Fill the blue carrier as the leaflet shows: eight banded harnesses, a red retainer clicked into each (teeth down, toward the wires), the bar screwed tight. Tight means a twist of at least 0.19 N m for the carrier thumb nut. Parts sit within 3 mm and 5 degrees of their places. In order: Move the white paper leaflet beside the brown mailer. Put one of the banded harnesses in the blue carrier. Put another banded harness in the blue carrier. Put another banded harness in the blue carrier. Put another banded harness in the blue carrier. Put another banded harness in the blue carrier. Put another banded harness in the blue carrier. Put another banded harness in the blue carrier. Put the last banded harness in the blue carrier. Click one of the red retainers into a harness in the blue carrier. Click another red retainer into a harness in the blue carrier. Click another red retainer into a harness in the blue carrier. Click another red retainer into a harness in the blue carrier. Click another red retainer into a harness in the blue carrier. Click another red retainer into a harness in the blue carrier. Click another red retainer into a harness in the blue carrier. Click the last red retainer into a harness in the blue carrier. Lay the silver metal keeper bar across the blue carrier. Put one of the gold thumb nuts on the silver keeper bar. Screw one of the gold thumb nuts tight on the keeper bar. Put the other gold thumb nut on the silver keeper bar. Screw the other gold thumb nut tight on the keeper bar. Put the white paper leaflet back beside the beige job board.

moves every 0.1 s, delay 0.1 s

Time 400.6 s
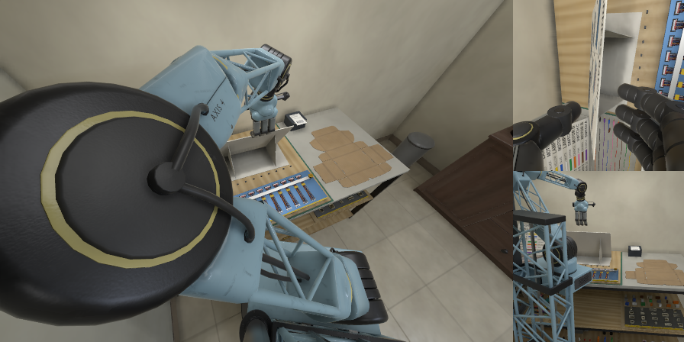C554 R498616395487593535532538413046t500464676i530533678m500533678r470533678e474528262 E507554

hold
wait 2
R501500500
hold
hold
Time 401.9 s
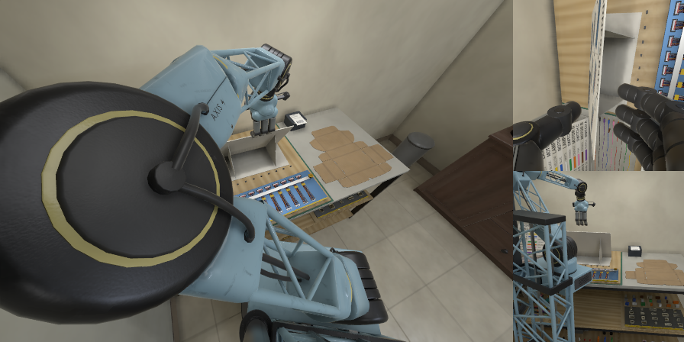C554 R498616395487593535532538413046t500464676i530533678m500533678r470533678e474528262 E507554

done
